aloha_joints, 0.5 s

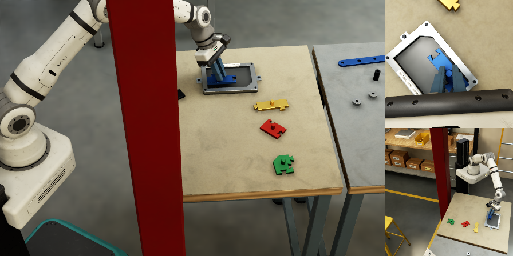R joints 24 50 79 -32 46 90, 644 -349 53, -2 -41 -91, -100 4 0, 12. Torso joints 526. Base. Camera -725 -1061 1517, 57 34 -75, 50 -87 -2
[0.412, 0.876, 1.383, -0.562, 0.804, 1.578, 0.11, 0.526, 0.000, 0.000, 0.000]

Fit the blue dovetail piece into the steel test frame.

[0.414, 0.889, 1.386, -0.580, 0.796, 1.593, 0.00, 0.526, 0.000, 0.000, 0.000]
